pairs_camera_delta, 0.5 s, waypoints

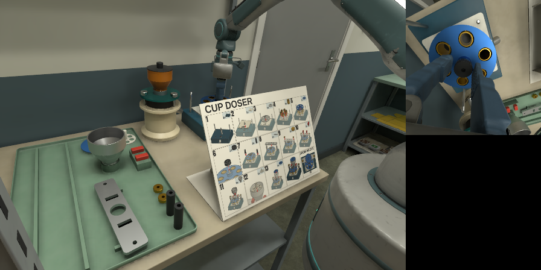R 68 -158 945, -9 90 43, -10 42 -90, 43. Base. Camera 483, 8 -86 -50

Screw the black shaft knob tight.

position x=+19 y=-4 z=+9 rotation rx=+5.1 ry=-56.7 rz=-33.0 | base forward=+0 left=+0 turn_left=+0.0
